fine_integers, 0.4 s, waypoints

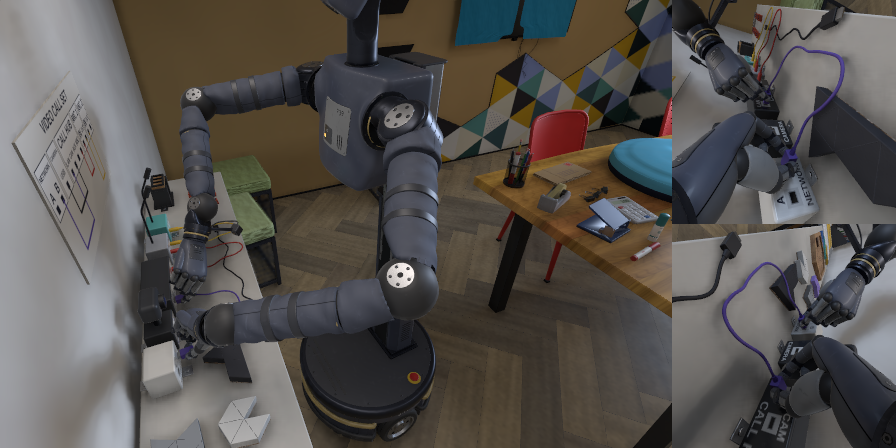R 561 27 43, 57 -3 -82, 4 100 0, 3, tips 17 34 124, 16 59 126, 7 45 63, -10 43 56, -22 42 51. L 579 199 41, 56 -12 -82, 15 99 -4, 2, tips 17 -37 123, 15 -62 126, 7 -45 63, -10 -43 56, -22 -42 51. Base. Camera 524 799 710, -37 -74 -57, -89 46 -2
56125,2661,4269,467,25388,-210,297,1668,3420,12419,1563,5937,12593,680,4496,6277,-968,4283,5589,-2192,4168,5115,57854,19873,4092,1741,25358,-1076,175,1748,-3672,12332,1528,-6169,12571,669,-4526,6292,-1022,-4320,5613,-2170,-4214,5104,0,0,0

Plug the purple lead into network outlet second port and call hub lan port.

56412,2473,4153,501,25362,-245,0,1724,4972,11819,1863,4289,11943,677,4503,6278,-979,4241,5600,-2134,4097,5141,58227,20048,4088,1767,25291,-893,29,1736,-5018,11784,1779,-4518,11972,665,-4534,6293,-1012,-4177,5622,-2193,-4204,5153,53,0,4
